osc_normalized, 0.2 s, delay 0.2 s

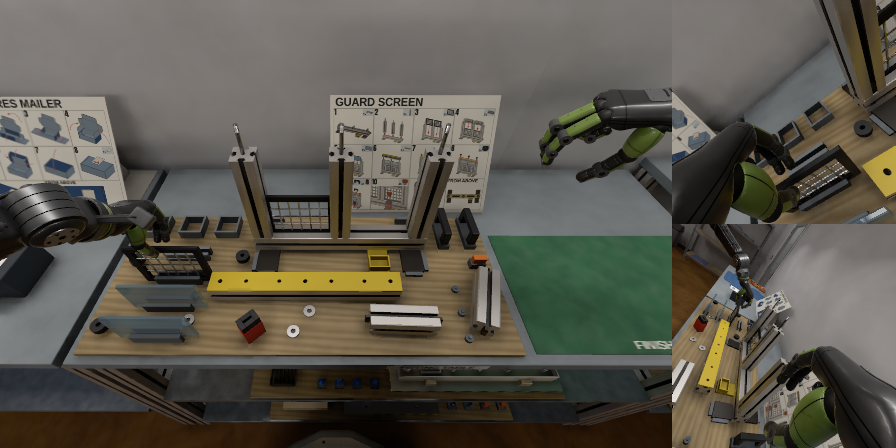R 465 -340 345, 12 32 -94, 32 88 34, 46, tips 15 16 124, 23 77 125, 6 77 125, -10 40 66, -21 39 59. L 469 349 147, 0 0 -100, -100 0 0, 20, tips 15 -29 124, 24 -65 125, 7 -64 125, -10 -40 66, -21 -39 60. Base. Head 0 49. Camera 101 0 627, 66 0 -75, 0 -100 0

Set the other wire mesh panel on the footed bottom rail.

[0.000, 0.000, 0.000, 0.000, 0.000, 0.000, 0.04, 0.000, 0.000, 0.000, 0.000, 0.000, 0.000, 0.000, 0.000, 0.000, 0.000, 0.000, 0.000, 0.000, 0.000, 0.000, 0.001, 0.005, -0.013, 0.000, 0.000, 0.000, 0.57, 0.000, 0.000, 0.000, 0.000, 0.000, 0.000, 0.000, 0.000, 0.000, 0.000, 0.000, 0.000, 0.000, 0.000, 0.000, 0.000, 0.000, 0.000, 0.000, 0.000]
